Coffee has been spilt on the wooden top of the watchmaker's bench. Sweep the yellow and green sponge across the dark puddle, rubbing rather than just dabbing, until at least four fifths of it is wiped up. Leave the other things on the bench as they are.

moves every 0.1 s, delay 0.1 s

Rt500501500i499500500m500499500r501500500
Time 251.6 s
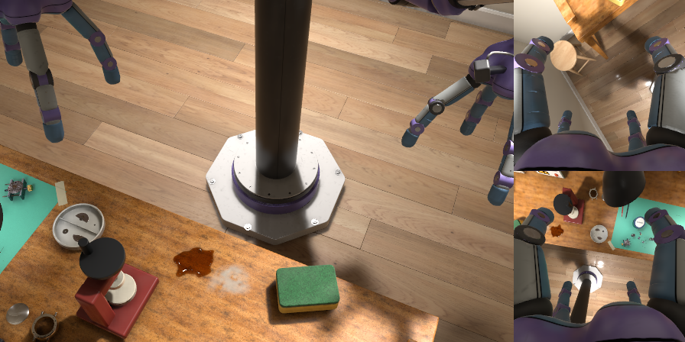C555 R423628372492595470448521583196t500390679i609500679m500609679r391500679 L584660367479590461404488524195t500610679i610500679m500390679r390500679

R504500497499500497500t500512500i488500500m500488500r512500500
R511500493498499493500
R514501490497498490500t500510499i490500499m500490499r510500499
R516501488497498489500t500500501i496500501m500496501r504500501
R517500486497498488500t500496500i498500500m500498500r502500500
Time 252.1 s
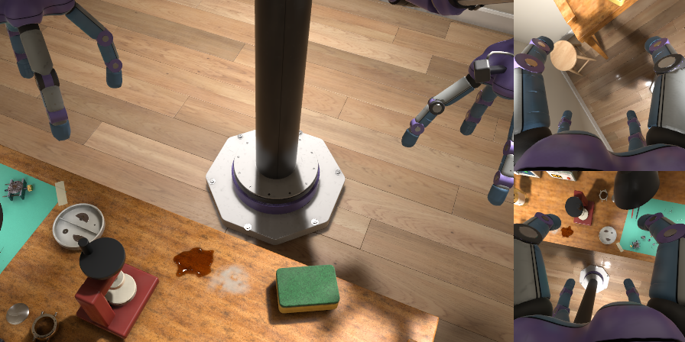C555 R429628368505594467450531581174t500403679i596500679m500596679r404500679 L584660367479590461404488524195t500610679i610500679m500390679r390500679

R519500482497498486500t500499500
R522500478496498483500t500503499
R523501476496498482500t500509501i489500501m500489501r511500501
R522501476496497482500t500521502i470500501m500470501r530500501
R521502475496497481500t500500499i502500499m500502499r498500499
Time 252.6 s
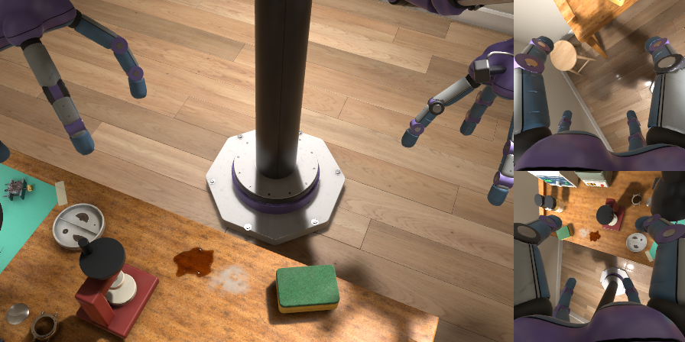C555 R441628357533586462458550576154t500411680i584500680m500584680r416500680 L584660367479590461404488524195t500610679i610500679m500390679r390500679

R519504475496498481500t500494499
R519505476495498481500
R519505477495498481500
R519506478495499481500r497500500
R519507480495499481500
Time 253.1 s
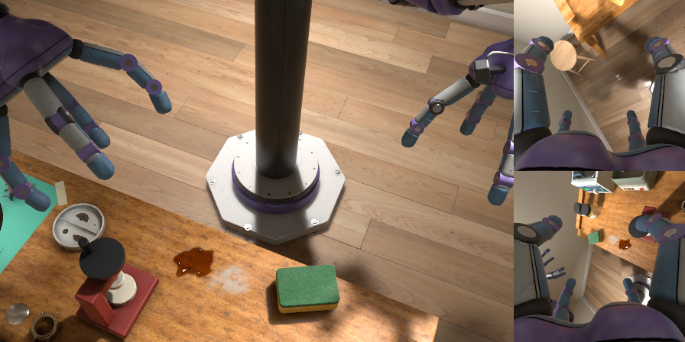C555 R451629346559569459473565571170t500405679i594500679m500594679r406500679 L584660367479590461404488524195t500610679i610500679m500390679r390500679

R519507483495500481500
R519506484495501481500
R519506487495502482500
R518505488494502482500
R518505490494503481500
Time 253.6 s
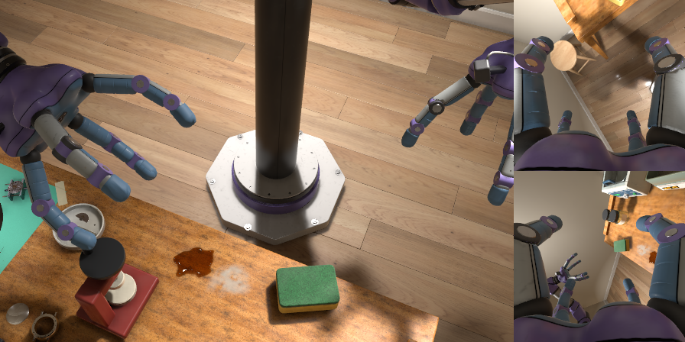C555 R462632338578542453498576564170t500405679i595500679m500595679r404500679 L584660367479590461404488524195t500610679i610500679m500390679r390500679

R518504492495504481500
R518503494496505482500
R517502495497506482500
R515502496497507482500
R513502497498508483500
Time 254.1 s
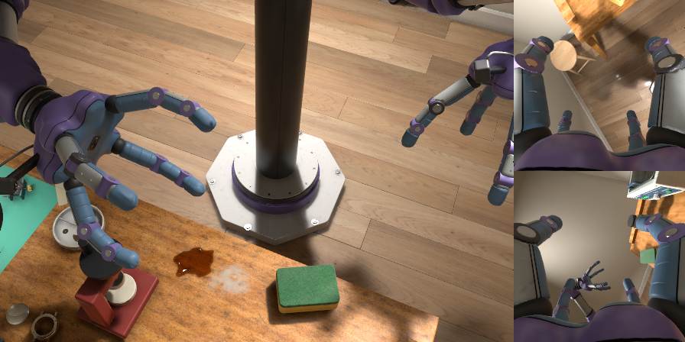C555 R471632333582510444529577557171t500405679i595500679m500595678r404500679 L584660367479590461404488524195t500610679i610500679m500390679r390500679

R512501498499509483500
R510501499500509483500
R509502500501510484500
R508503500502511484500
R507503501503511484500
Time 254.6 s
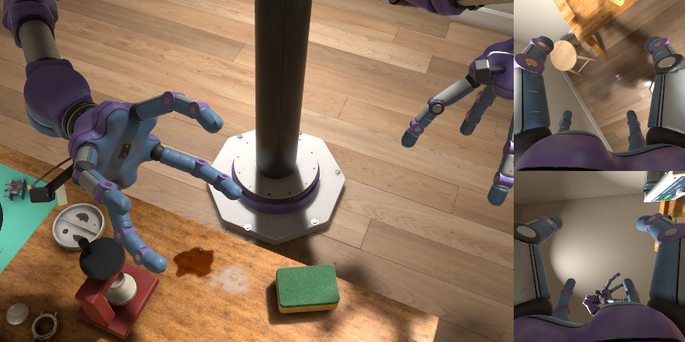C555 R476632332571487431560563549171t500405679i595500679m500595678r404500679 L584660367479590461404488524195t500610679i610500679m500390679r390500679

R505503501504511485500
R504504501506511486500
R504505502507511486500
R503505502507511486500
R502506502508510487500
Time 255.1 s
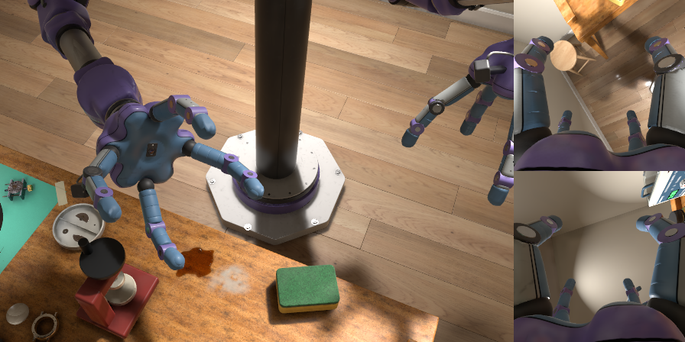C555 R478634332548477415585536538171t500405679i595500679m500595678r404500679 L584660367479590461404488524195t500610679i610500679m500390679r390500679

R502507502509510488500
R502509503510510488500
R503510503511510488500
R503510502512509489500
R504511502512509489500
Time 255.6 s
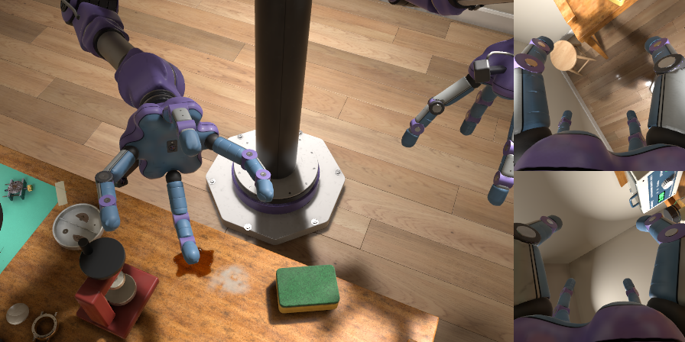C555 R478638333529484406595512527171t500405679i595500679m500595678r404500679 L584660367479590461404488524195t500610679i610500679m500390679r390500679

R504512502513509489500
R505512501513508489500
R506513500514507489500
R508514500514507490500
R509514500515507490500
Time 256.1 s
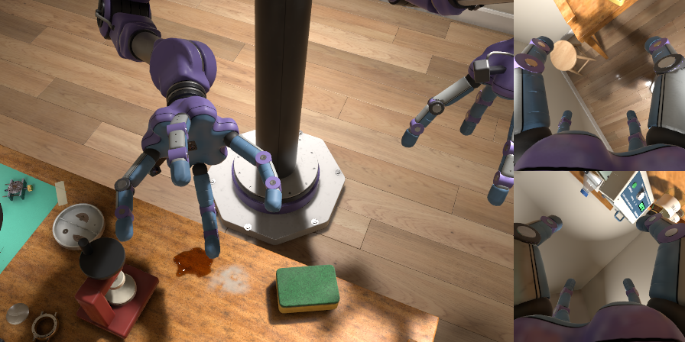C555 R480646333513503401598487513171t500405679i595500679m500595678r404500679 L584660367479590461404488524195t500610679i610500679m500390679r390500679

R511515499515506490500
R513516498515506490500
R515516497515506490500
R517515496516505491500
R520516496516505491500
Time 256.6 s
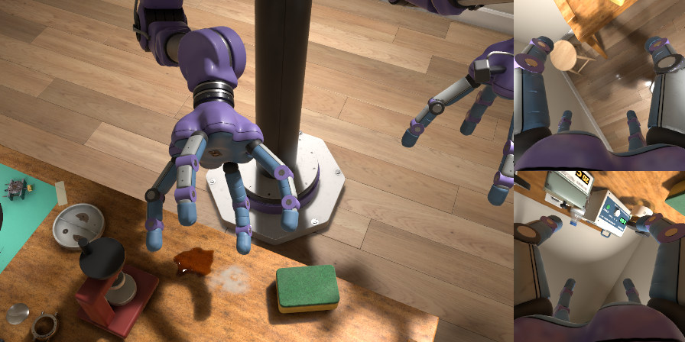C555 R487656332505531405594465494171t500405679i595500679m500595678r404500679 L584660367480590461404488524195t500610679i610500679m500390679r390500679

R522517496517505491500
R524516496517504492500
R525516495517504492500
R528516495517505492500
R530515495517505493500
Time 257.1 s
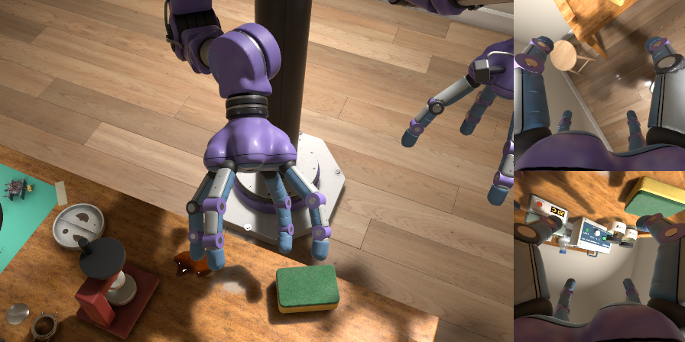C555 R499665330505555416586456476171t500405679i595500679m500595678r404500679 L584660367480590461404488524195t500610679i610500679m500390679r390500679

R530515495517505494500
R529515496517506494500
R527514497516506495500
R523512497514506496500
R517509498511505497500
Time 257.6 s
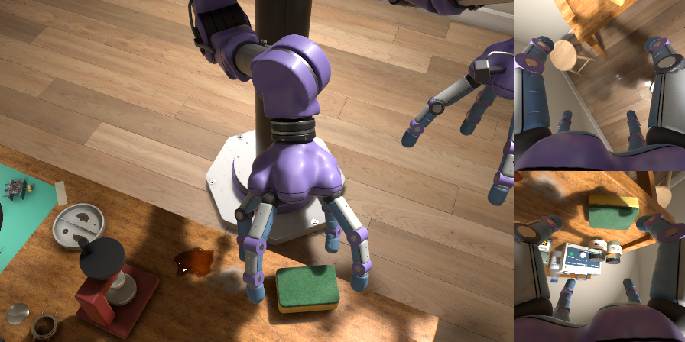C555 R515674329504578437577457452171t500405679i595500679m500595678r404500679 L584660367480590461404488524195t500610679i610500679m500390679r390500679

R510507499508503498500
R505504500504502499500
hold
hold
hold
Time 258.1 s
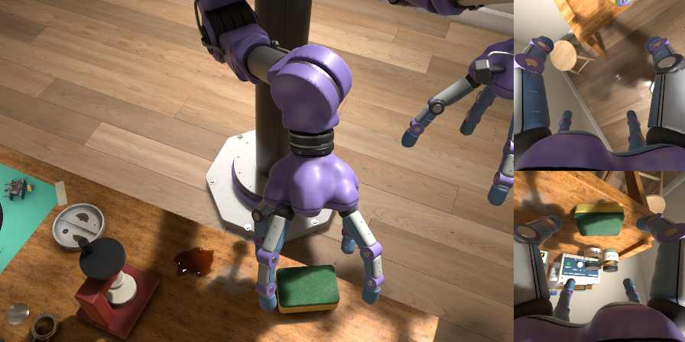C555 R518676328503582443574460446171t500405679i595500679m500595678r404500679 L584660367479590461404488524195t500610679i610500679m500390679r390500679

R501509494500499500500
R502517488t500506500i495500501m500494501r505500500
R501522484500499500500
R501521484i495500500m500495500r505500500
R501519486t500499500i498500500m500498500
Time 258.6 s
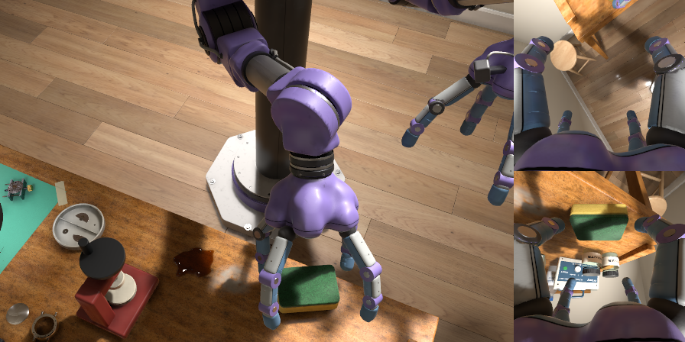C555 R519685323504582443575460447160t500410679i590500679m500589679r409500679 L584660367479590461404488524195t500610679i610500679m500390679r390500679

R501516489t500502500i494500501m500494501r507500501
R501509494t500498500i498500500m500498500r502500500
Rt500503500i493500500m500494500r507500500
Rt500500499i503500499m500503499r498500499
Rt500506500i497500500m500496500r504500500
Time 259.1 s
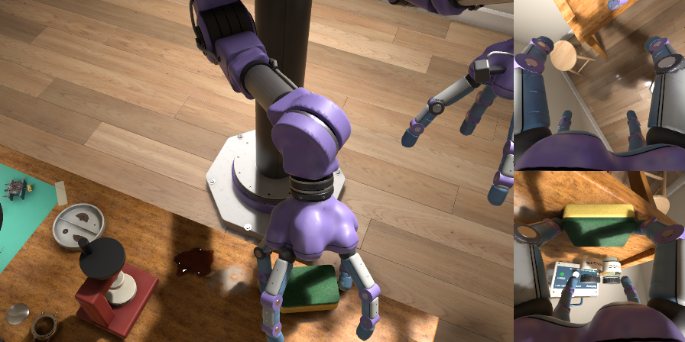C555 R519689320504582443575460447154t500411679i585500679m500585679r415500679 L584660367479590461404488524195t500610679i610500679m500390679r390500679

Rt500512500i489500500m500489500r512500500
Rt500512500i489500500r512500500
Rt500509500i490500500m500491500r510500500
Rt500506500i496500500
Rt500505500i496499500
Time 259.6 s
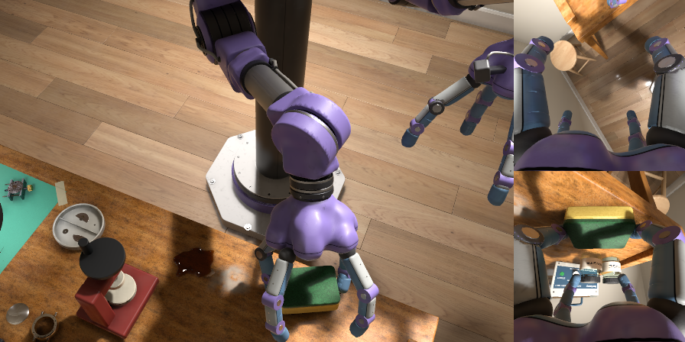C555 R519689319504582443575460447130t500424679i576501679m500574679r427500679 L584660367479590461404488524195t500610679i610500679m500390679r390500679

Rt500497500i495499500m500495500r505500500
Rt500501500i488499499m500489499r511500499
Rt500502500
Rt500505499i491499499m500492499r508500499
Rt500506500i493498500m500495500r505500500
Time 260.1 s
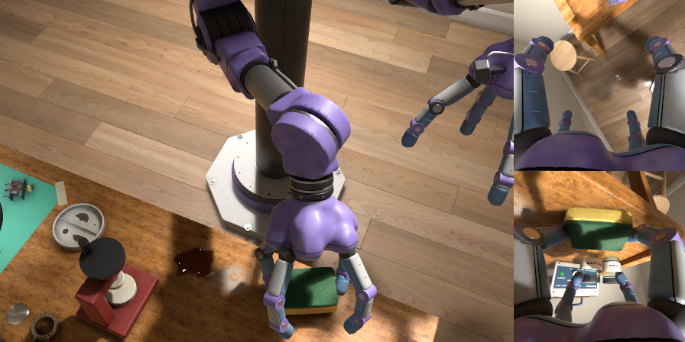C555 R519689320504582443575460447120t500424679i568502678m500564678r437500678 L584660367479590461404488524195t500610679i610500679m500390679r390500679

Ri495498500
hold
R499499500
R494492502500499500500t500503499i498498500m500502500r498500500
R487484505500498500500t500504499i501498500m500506500r494500500
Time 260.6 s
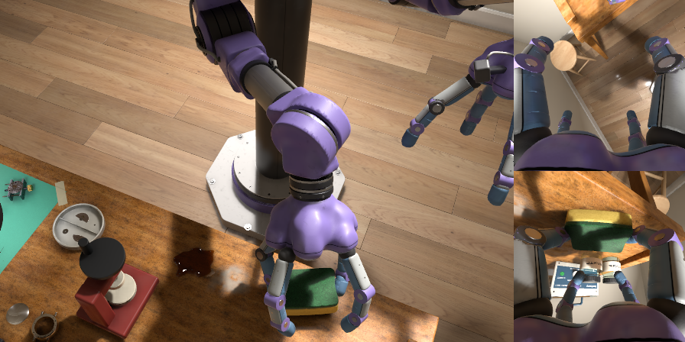C555 R519689320504582443575460447113t500427679i566502679m500560678r440500678 L584660367479590461404488524195t500610679i610500679m500390679r390500679

R474482511500495500500t500504500i503498500m500508501r491500501
R461487516500492500500m500507500
R452493518501489499500t500504500m500504500
R450497519501488499500i499497500
R452502519501488500500i498497500
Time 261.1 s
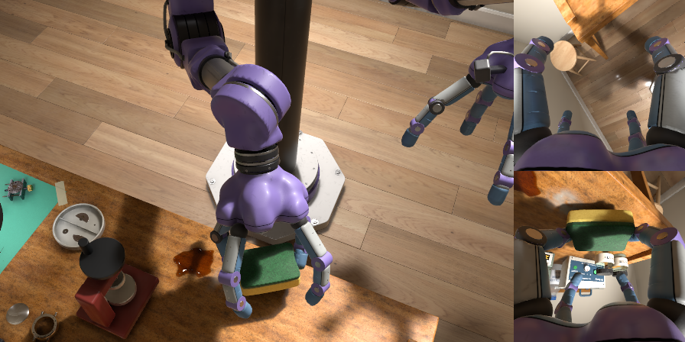C555 R501682327512582443581459458119t500430679i571502679m500568679r432500679 L584660367479590461404488524195t500610679i610500679m500390679r390500679

R457507517501490500500t500503500i497497500
R469512512t500503500i496497500
R481514508t500504500i496497500
R492509504500499500500
Ri495497500
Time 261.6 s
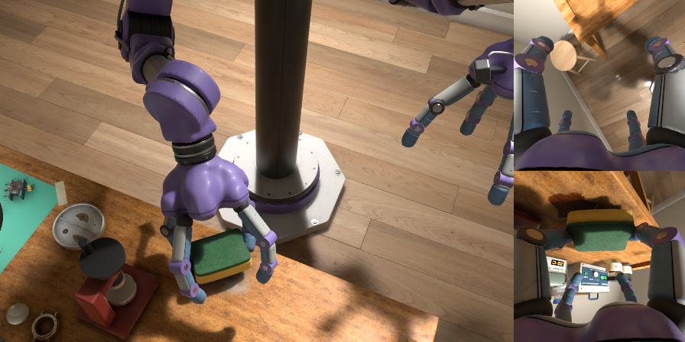C555 R485686334518582445585459467118t500431679i571501679m500568679r432500679 L584660367479590461404488524195t500610679i610500679m500390679r390500679

R499501500
Ri495497500
Rt500502500i495497500
R500505500
R500510500
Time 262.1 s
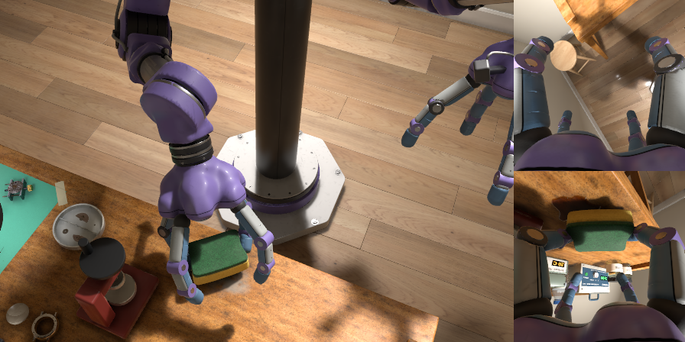C555 R484687334518582445585459468118t500432679i569500679m500568679r432500679 L584660367479590461404488524195t500610679i610500679m500390679r390500679

R500511500i495497500
R499508500i495497499
R494504500
R487502500
R479501504i497497500
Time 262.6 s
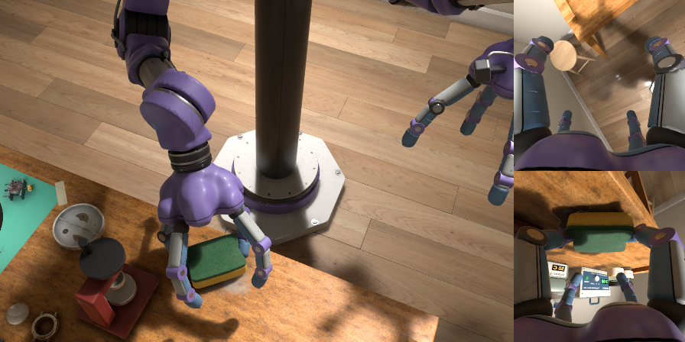C555 R483691334518582445585459468117t500432679i567500679m500568679r432500679 L584660367479590461404488524195t500610679i610500679m500390679r390500679

R475501509
R478501512i498497500
R486501511
R498500507
R510500503t500501500
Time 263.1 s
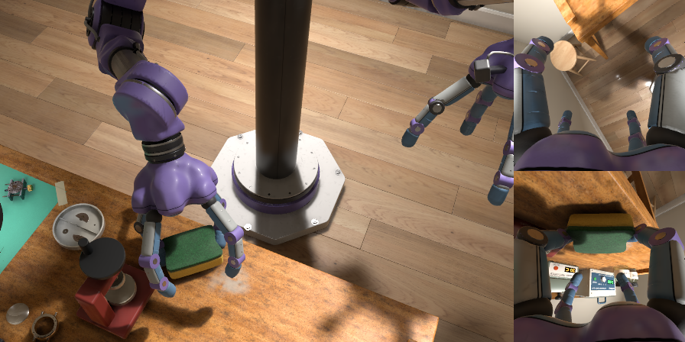C555 R474691339518582445585459468117t500432679i568500679m500568679r432500679 L584660367479590461404488524195t500610679i610500679m500390679r390500679

R521500497i498496500
R526500491
R522501488
R515500488t500502499
R502500492
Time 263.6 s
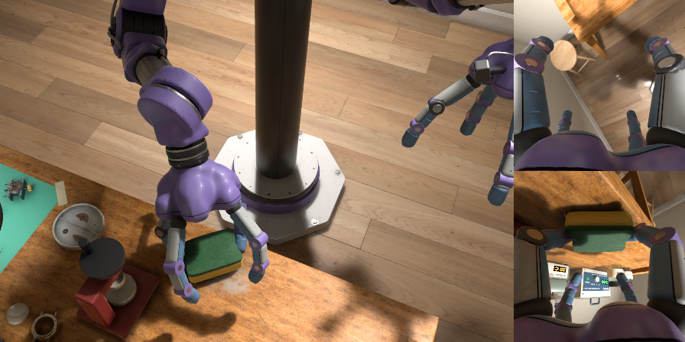C555 R483691336518582446585460468118t500431679i568499679m500568679r432500679 L584660367479590461404488524195t500610679i610500679m500390679r390500679

R490500496t500503499i498498499
R479501503t500503500i498498500
R474501509
R478501512500500500500i497498500
R486500512
